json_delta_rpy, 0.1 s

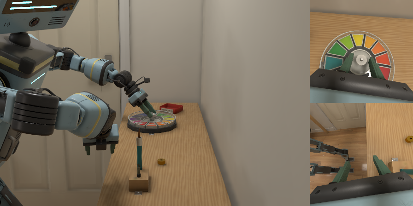R 377 -88 99, -11 63 -77, 98 19 1, 68. L 538 486 59, 64 -17 -75, -26 -96 -1, 46. Base. Camera 574 -1438 621, -1 97 -26, 100 1 0

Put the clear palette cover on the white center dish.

{"left": {"position": {"x": 0.8, "y": -1.9, "z": 10.0}, "rotation": {"roll": -0.2, "pitch": 0.4, "yaw": 0.6}, "grip": 0.42}}
